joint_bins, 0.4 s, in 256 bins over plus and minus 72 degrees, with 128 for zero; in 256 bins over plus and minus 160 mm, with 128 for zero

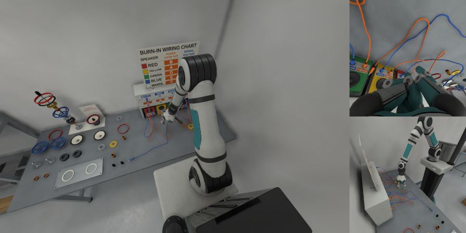R joints 3 35 119 46 20 -118, 556 40 124, 20 24 -95, 28 91 29, 49, tips 0 40 58, -14 9 69, 16 23 147, -17 23 146, 11 0 74. Torso joints 780. Base. Camera 13 162 918, 57 -20 -80, -33 -94 0

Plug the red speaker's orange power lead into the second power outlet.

136 150 108 113 164 83 75 128 128 128 128 128 128 128 128 128 128 128 128 128 128 128 128 128 128 128
